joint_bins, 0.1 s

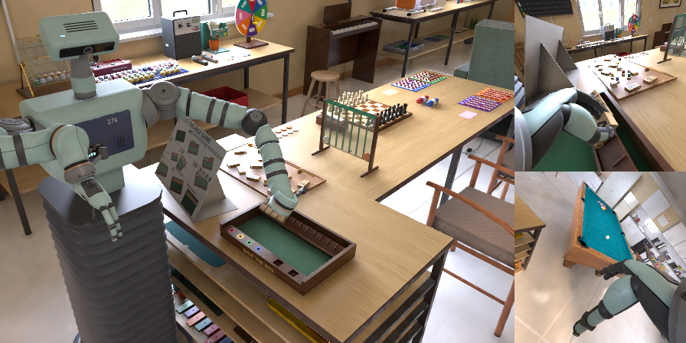R joints 94 75 -71 129 101 -95 107, 434 -174 381, 0 0 -100, 100 0 0, 81, tips 13 -10 103, 20 89 104, 5 90 105. L joints 63 59 -96 72 -141 125 -4, 372 489 83, 0 60 -80, 100 -2 -1, 23, tips 13 -22 104, 20 -57 105, 5 -57 105. Torso joints 335. Base. Camera 1229 -469 973, -63 60 -50, 69 73 1

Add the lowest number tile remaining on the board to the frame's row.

128 128 128 128 128 128 128 255 128 128 128 128 128 128 128 128 128 128 128 128 128 128 128 128 25 128 131 129 128 126 128 128 126 129 128 128 128 128
